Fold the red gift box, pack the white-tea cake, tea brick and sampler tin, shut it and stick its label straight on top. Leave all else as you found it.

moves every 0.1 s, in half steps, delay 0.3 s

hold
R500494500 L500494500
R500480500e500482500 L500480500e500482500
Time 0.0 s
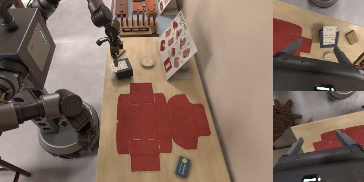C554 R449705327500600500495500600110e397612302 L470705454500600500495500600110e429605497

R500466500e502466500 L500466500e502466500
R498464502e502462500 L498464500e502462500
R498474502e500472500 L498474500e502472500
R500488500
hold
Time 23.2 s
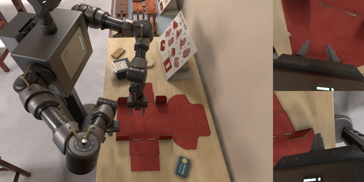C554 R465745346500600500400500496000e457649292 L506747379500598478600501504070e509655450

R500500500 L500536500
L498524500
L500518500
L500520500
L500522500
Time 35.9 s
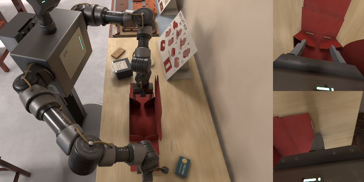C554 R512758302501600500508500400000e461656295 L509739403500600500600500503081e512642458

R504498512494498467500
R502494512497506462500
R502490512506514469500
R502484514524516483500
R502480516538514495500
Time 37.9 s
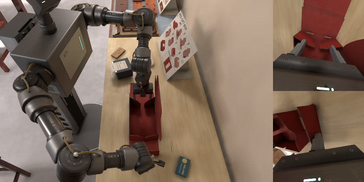C554 R508747322499591541503541409000e452655288 L509739403500600500600500503082e512642458

R495552493494500501500
R497556496481502496500e507512505
R503546504473502492500e507504505
R503526510477502493500
R502512514488502500500
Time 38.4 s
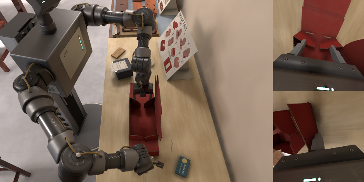C554 R507754321500594535503535406000e453658289 L509739403500600500600500503082e512642458

R504498514496500501500
R504490514
R504480516
R502472518
R503466524
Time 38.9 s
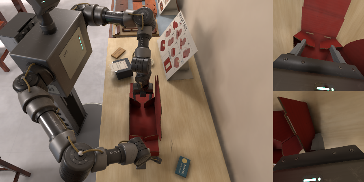C554 R507756322503597523502523403000e454657289 L509739403500600500600500503082e512642458

R504462530504500497500
R503458538501500494500
R504456546497498494500
R503462552493498495500
R504520485502502502500 L506500501500500500500
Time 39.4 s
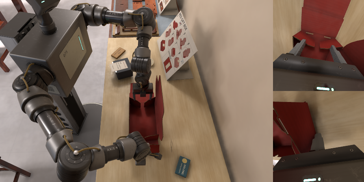C554 R506746325505597522502522402000e452652288 L509739404501600501600499503083e512641457

R505540465
hold
hold
hold
hold
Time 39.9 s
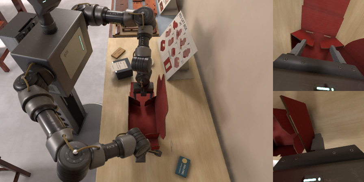C554 R507747325505598522502522402000e452652288 L510738404500600501600500503082e511641458

hold
L498508498500500500500
hold
hold
L498512500498500500500
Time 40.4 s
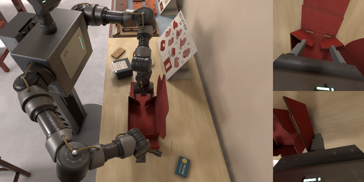C554 R507746326505598522502522402000e452652288 L510738404501600501600499503082e512641458

L498516498
L498520500498500502500
R502502502 L498524500
R501500508502498500500 L498526502
R500498514504496499500 L498528502
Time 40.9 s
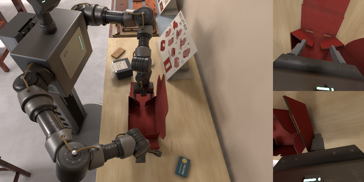C554 R506746326505598522501521402000e452652288 L510738404501600499600499503081e512641458

R500492516
R502486516498500498500
R503482522496500499500
R502478528494500499500
R501476534492500497500
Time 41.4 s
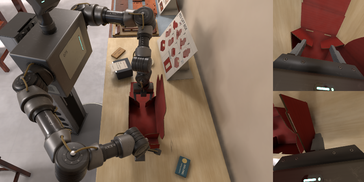C554 R506744328506597522503522402000e452651288 L510739403501600499600499503081e512642459

R501476540489500495500
R500482548487502494500
R501486552485502494500
R501494554481500490500e542478543
R503500550480500489525
